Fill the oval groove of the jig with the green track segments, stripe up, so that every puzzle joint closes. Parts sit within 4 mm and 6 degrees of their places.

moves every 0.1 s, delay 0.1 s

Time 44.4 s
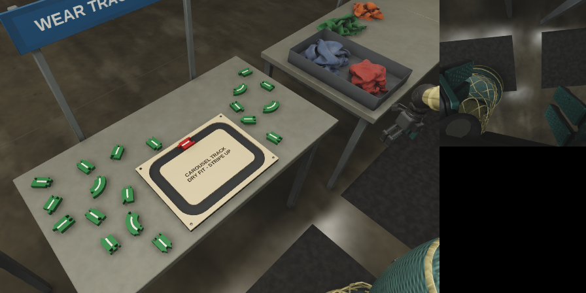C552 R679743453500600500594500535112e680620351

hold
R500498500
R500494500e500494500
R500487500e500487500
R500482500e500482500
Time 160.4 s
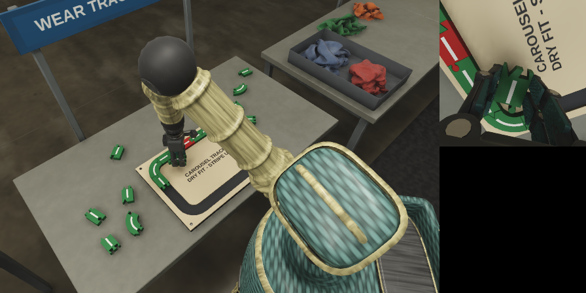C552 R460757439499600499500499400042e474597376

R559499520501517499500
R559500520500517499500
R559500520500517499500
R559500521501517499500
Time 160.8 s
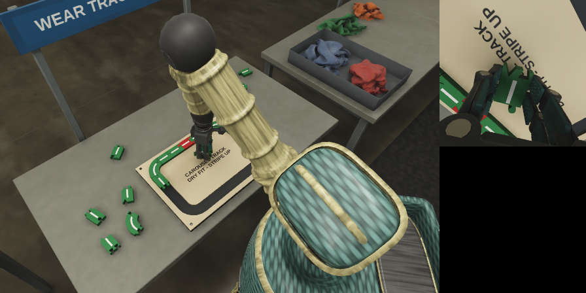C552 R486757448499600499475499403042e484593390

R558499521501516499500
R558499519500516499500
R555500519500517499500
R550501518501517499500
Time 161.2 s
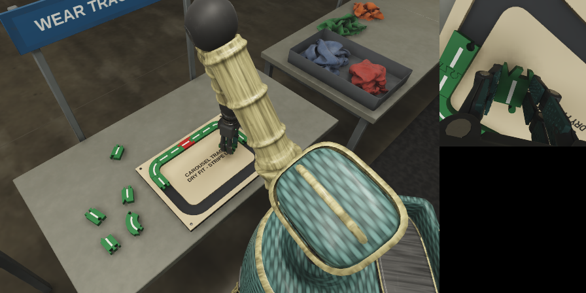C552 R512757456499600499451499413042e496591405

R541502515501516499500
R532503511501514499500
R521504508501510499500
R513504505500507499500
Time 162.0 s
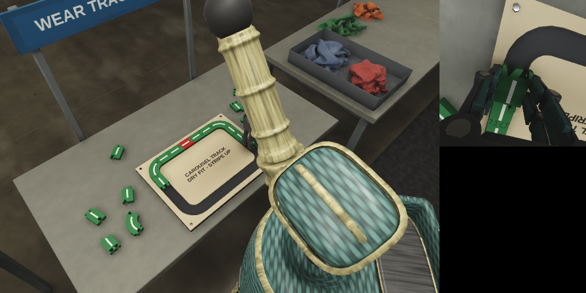C552 R534760464500600500427500432042e504594420

hold
hold
hold
hold
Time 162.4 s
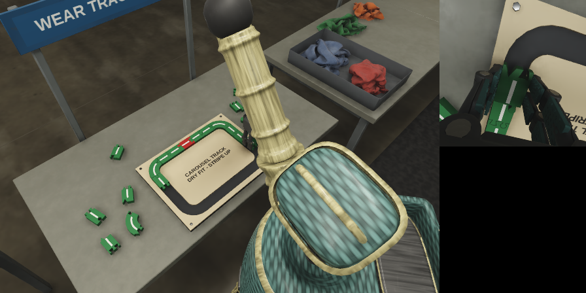C552 R534760464500600500427500432042e504594420

hold
R500500499
hold
R501499499
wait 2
R500501500
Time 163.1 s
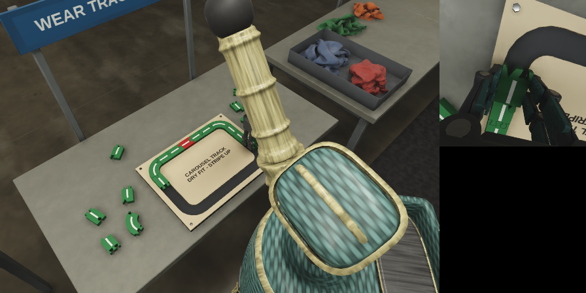C552 R534760464500600500427500432042e504594420

R500502500
R500503500
R500503500
R500505500
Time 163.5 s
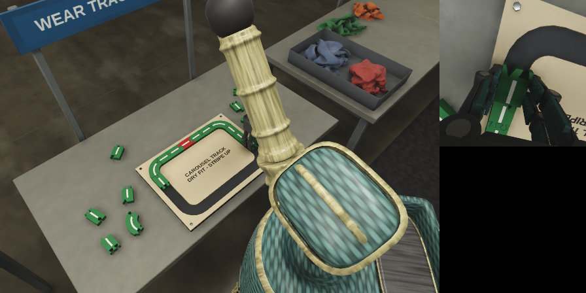C552 R534761464500600500427500432042e505595421

R500507500
R500508500
R500508499
R499506499
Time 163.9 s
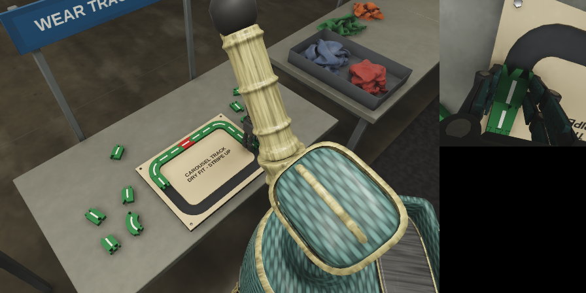C552 R534765464500600500427500432042e508596426

R500503499
R500501499
hold
hold
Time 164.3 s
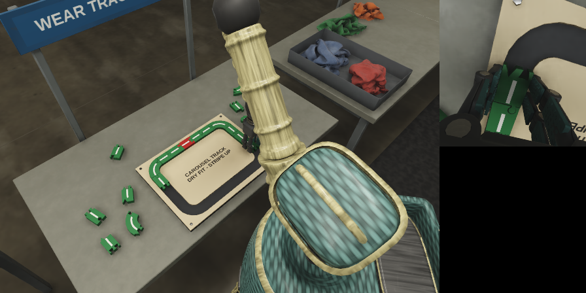C552 R534766464500600500427500432042e509596427

R500499500500500500537
hold
hold
R500500499
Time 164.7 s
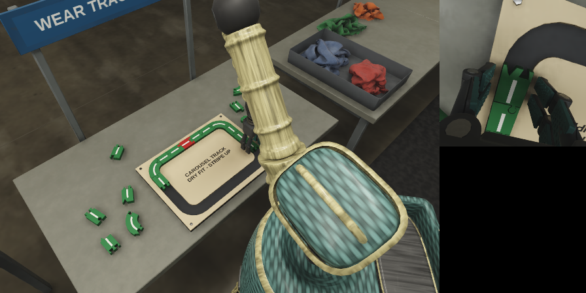C552 R534766464500600500427500432073e509596427

hold
hold
R500498500
R500493500
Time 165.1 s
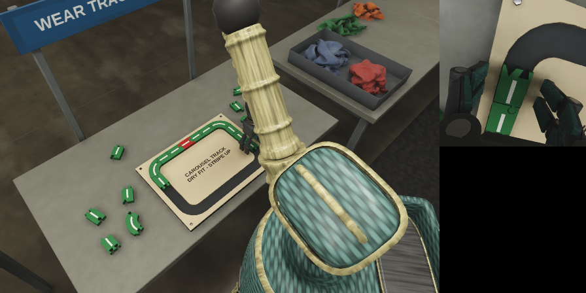C552 R534766464500600500427500432080e509596427

R500486501
R499476504
R498466509
R497460514
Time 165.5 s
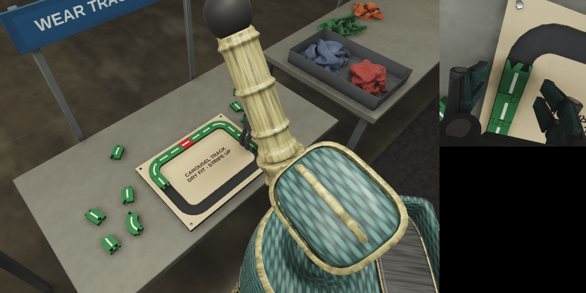C552 R534758466500600500427500432080e503595420

R496459517
R497460519
R497464518
R498473514
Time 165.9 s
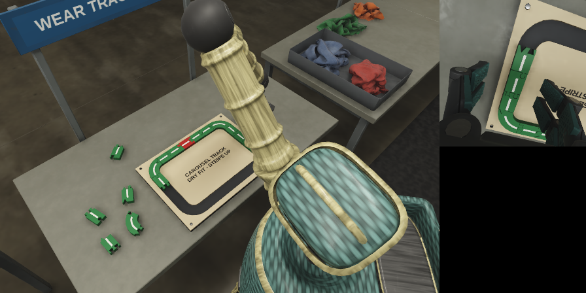C552 R532740473500600500427500432080e492593405

R499482509
R499492505
hold
hold
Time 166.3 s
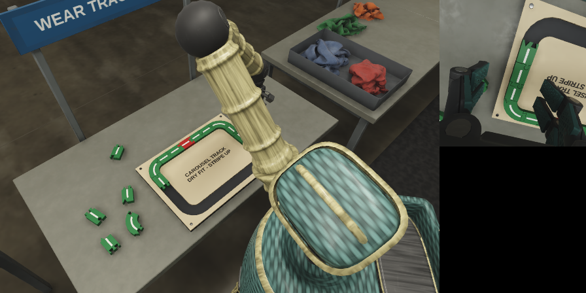C552 R531733477500600500427500432080e489593400

hold
R501499499
B493500499
B481500499
B468500500
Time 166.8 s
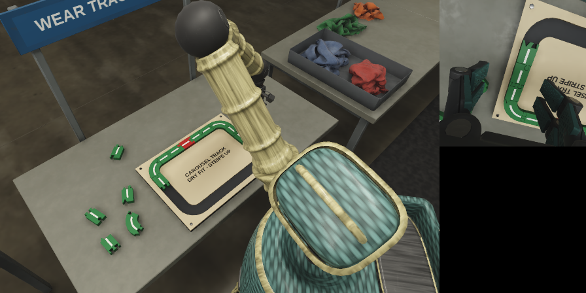C552 R532734477501600500427500432080e491593400

B457500500
B448500500
B442500500
B439500500
